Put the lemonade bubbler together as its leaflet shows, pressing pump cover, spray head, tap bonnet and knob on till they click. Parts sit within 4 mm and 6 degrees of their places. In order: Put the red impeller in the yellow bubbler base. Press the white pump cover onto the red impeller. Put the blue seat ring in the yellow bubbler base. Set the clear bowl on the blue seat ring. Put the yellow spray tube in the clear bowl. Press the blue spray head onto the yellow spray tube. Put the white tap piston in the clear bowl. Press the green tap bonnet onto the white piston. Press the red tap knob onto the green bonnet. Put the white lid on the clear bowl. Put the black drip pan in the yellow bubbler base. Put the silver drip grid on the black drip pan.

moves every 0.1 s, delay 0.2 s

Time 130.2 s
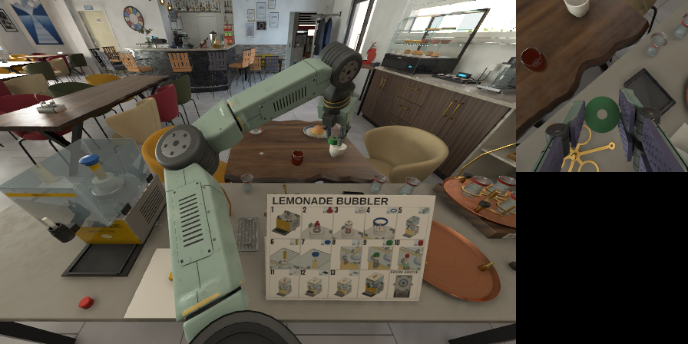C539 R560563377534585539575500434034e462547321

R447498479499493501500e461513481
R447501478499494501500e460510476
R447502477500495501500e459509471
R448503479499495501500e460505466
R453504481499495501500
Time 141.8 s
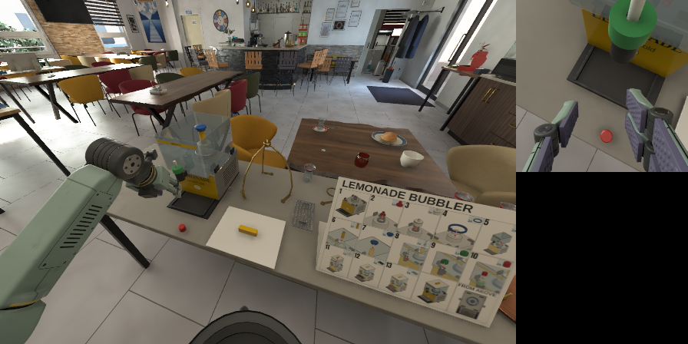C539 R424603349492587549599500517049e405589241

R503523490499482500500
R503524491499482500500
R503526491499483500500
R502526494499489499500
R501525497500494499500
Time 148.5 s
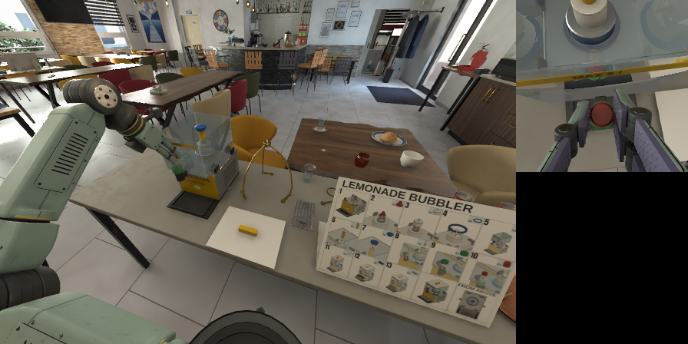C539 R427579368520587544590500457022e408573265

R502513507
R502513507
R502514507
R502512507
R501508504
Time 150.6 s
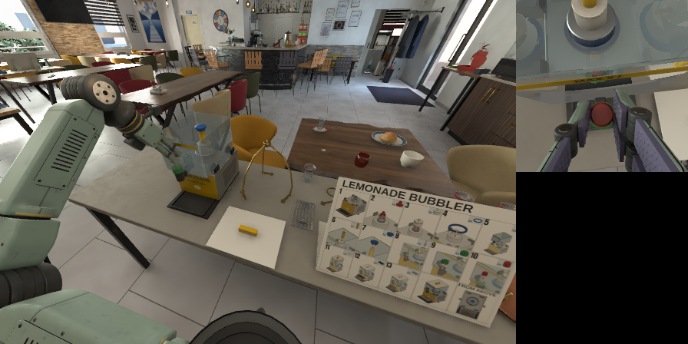C539 R427577368520587544590500457022e408573266

hold
hold
hold
hold
hold
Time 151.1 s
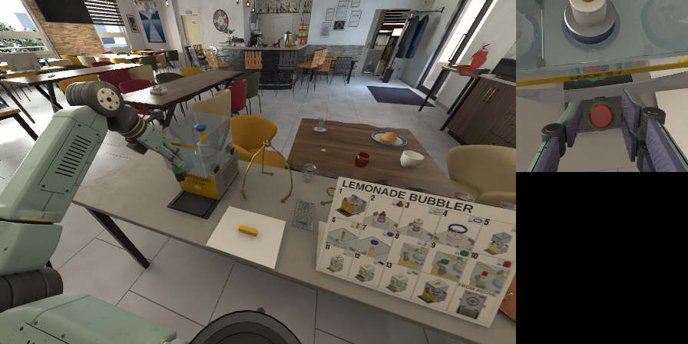C539 R427580368520587544590501457039e408574265

hold
R494495488
R490490476500499500500
R493491472500493500500
R501498475500486500500
R509504481500482500500
R512506487499481499500
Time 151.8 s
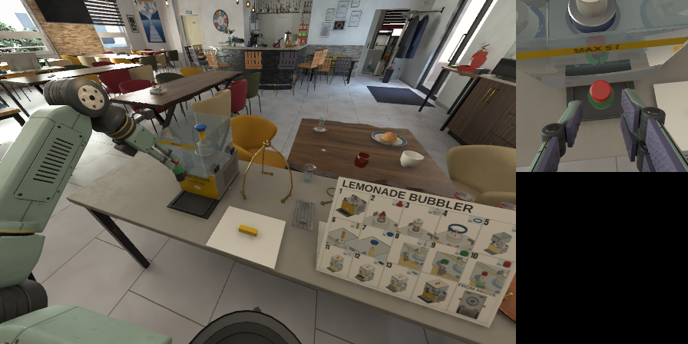C539 R424577361519587545592501461039e406574258

R514507491499481499500
R515508492499482500500
R516509493500481500500
R517510493500481500500
R519511493499482500500
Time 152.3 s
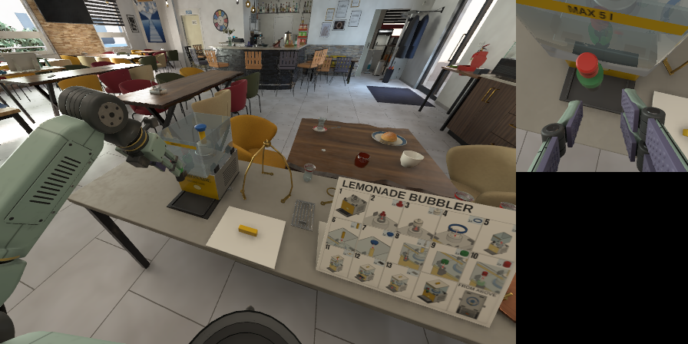C539 R431580353503588548600500493039e405572249

R521512493499481499504e501492505
R523513493500481499500
R526515492500481500500
R531518491499482500500
R536520491499482500500
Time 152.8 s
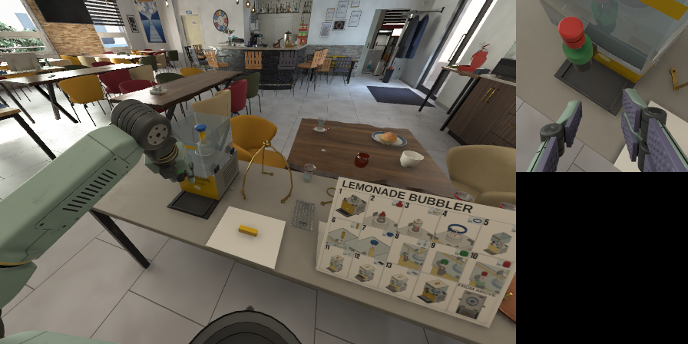C539 R441586350487588546596500528043e406568250

R540523491499481499500
R541524490500481499500
R540524489500481499500
R537523489500481500500
R535522490499480499500
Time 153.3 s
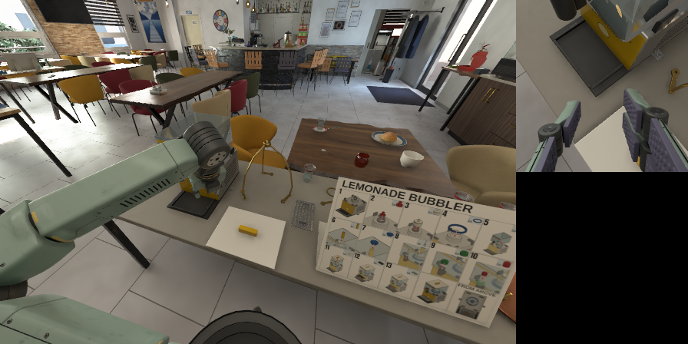C539 R460597345472588539581500558043e410559263

R533521491499481499500
R531520491500481499500
R530520490500481499500e528480535
R529522490500481499500e529481533
R527524491500482499500
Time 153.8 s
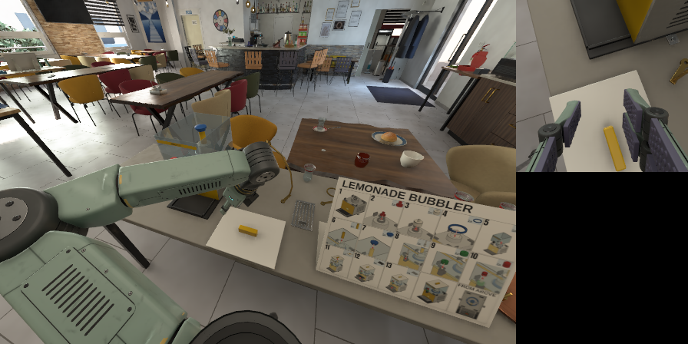C539 R477608340461588527557500582043e420553284

R519525494499488499500
R510524497499493499500
R504515499
hold
hold
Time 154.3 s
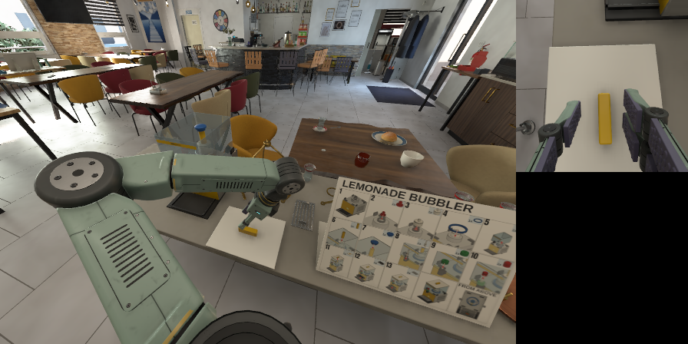C539 R489620336456588516534500594043e431549299

hold
R501513501500499500500
R503526502
R503530502501499500500
R501526500
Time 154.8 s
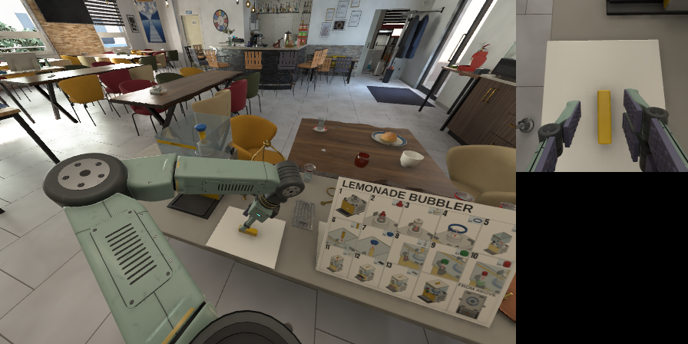C539 R489624336456589515533500594043e432551301

R500515499
R500505500
hold
R500500500
R500500500500500500460
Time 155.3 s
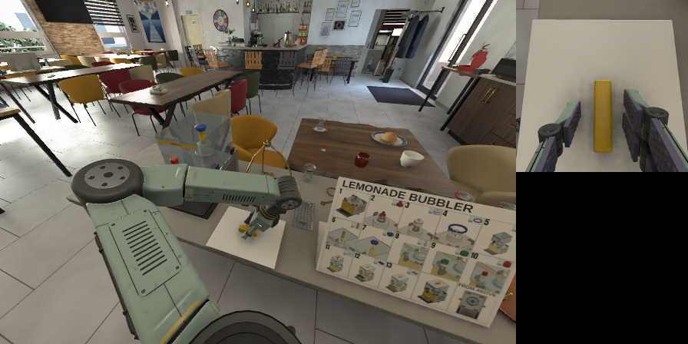C539 R490634336456588516532499595043e433556304

R500500500500500500460
R500500500500500500460
R500500500500500500461
hold
hold
hold
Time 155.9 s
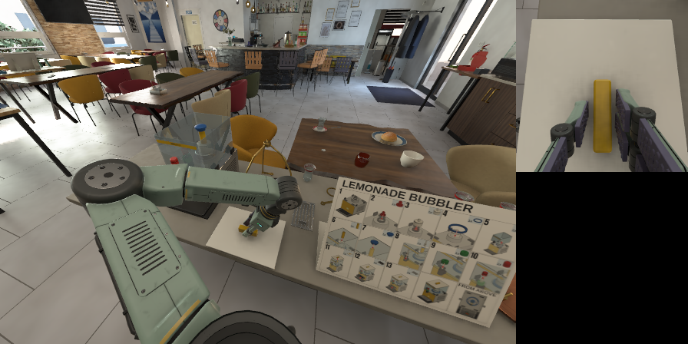C539 R490634336456588516532499595023e433556304

hold
R500497500
R500485500500501500500
R498469499500502500500
R495455497500507500500
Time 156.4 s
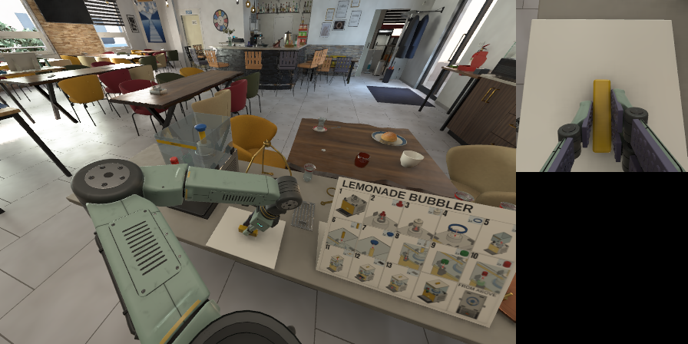C539 R490634336456588516532499595017e433556304

R492446496500512500500e486478471
R490444495500516501500
R489445494500517501500
R489444494500518501500
R489444494499518500500e484496467
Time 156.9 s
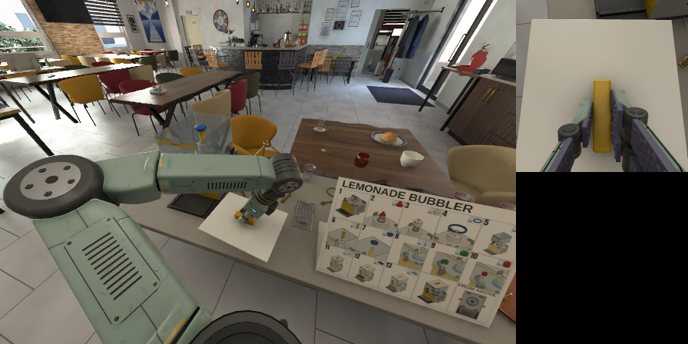C539 R487612335460589523547499588017e427546292

R488444495499518501500e485501471
R488444495500519501500e487501472
R488445497500519500500e491491467
R487443498500519500500e493491470
R486444502500518500500e497490473
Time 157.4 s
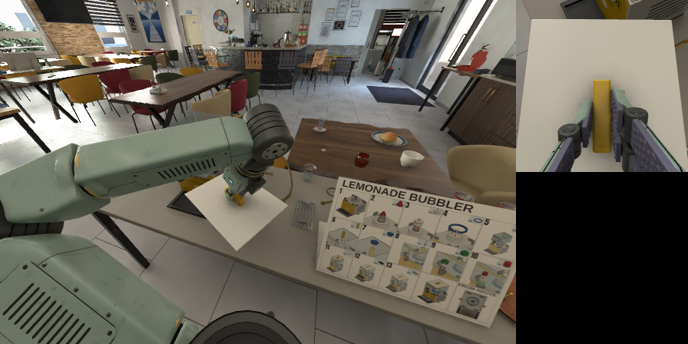C539 R481582332469588535574500568017e419544275

R486446506500519501500e499491479
R485447514501519501500e501494491
R484452521501517500500
R483464534500514500500
R482475545500511501500
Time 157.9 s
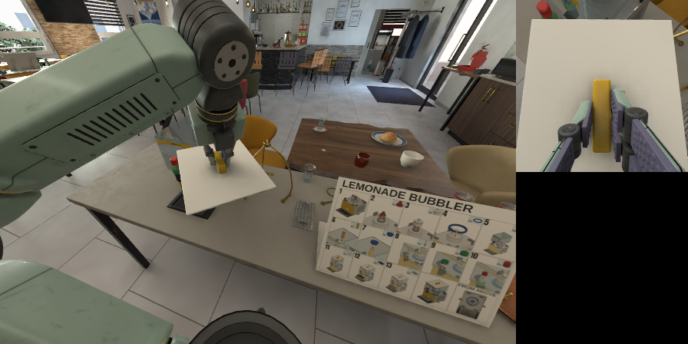C539 R474553334483589543593500538017e417539263

R482487551501508501500
R481494554502508501500
R480500553502509500500
R477502552501511500500
R475504552501513500500
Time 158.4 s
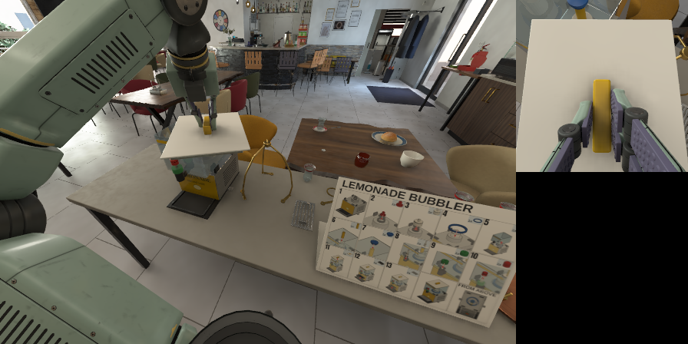C539 R465541356492589545598500518017e421539274

R473505552501515501500
R471507551502517501500
R471508549502517501500
R471510547501517501500
R473511544501516501500
